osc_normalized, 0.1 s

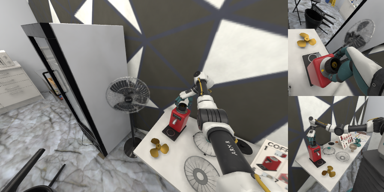R 558 -450 251, 0 0 -100, 35 94 0, 65, tips 15 6 124, 24 87 125, 6 87 125, -10 41 66, -22 40 59. Base. Camera 84 -27 725, 80 -20 -57, -24 -97 0

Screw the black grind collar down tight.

[-0.001, 0.005, -0.001, 0.000, 0.000, 0.000, -0.36, 0.000, 0.000, 0.000, 0.000, 0.000, 0.000, 0.000, 0.000, 0.000, 0.000, 0.000, 0.000, 0.000, 0.000, 0.000, 0.000, 0.000, 0.000]
